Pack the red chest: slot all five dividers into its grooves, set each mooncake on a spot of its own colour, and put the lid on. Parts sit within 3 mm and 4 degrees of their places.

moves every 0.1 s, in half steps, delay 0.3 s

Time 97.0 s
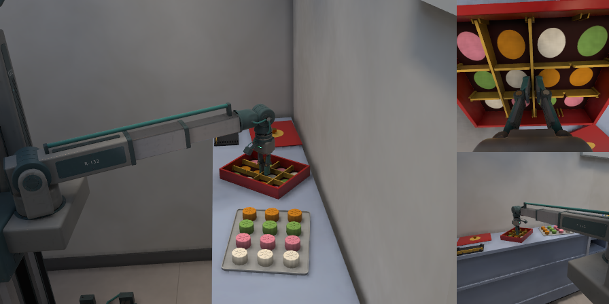C526 R523726673500600500423500564010e500669664

R452448597500486500500
R444468620500480500500
R440478629500476500500
R436484631500474500500
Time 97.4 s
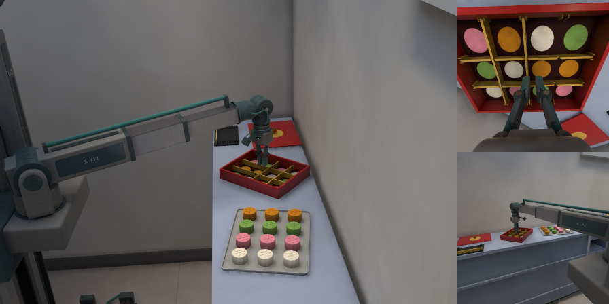C526 R520716680500600500422500562010e496660671

R436488631500472500500
R435492633500472500500
R435494633500472500500
R435496633500472500500
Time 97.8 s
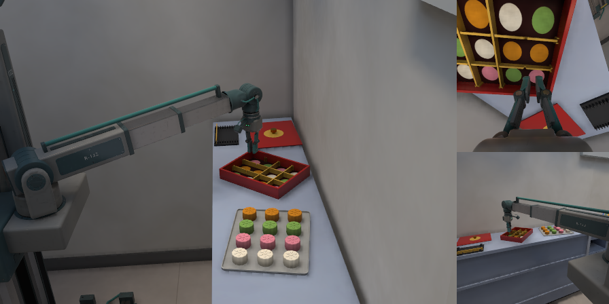C526 R510712699500600500414500552010e488658689

R435498633500472500500
R437498634502472501500
R437500634502472501500
R435502633502472501500
